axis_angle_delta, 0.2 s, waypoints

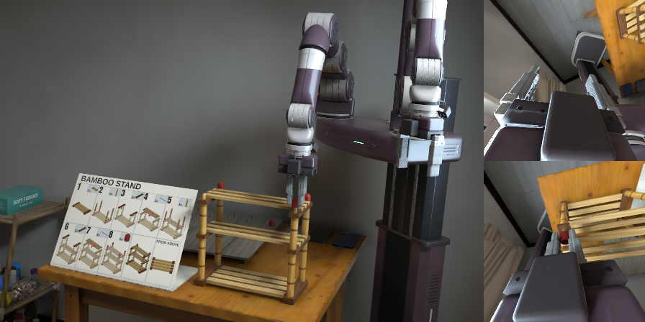R 372 106 295, 0 0 -100, 68 -74 0, 20. L 194 355 426, 1 1 -100, 1 -100 -1, 94. Base. Camera 1201 1410 695, -44 -87 -19, -89 44 5

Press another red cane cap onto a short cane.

right position: 0.0 0.0 -0.8; gripper: 0.1
left position: 0.0 0.0 0.0
base: 0.0 0.0 0.0
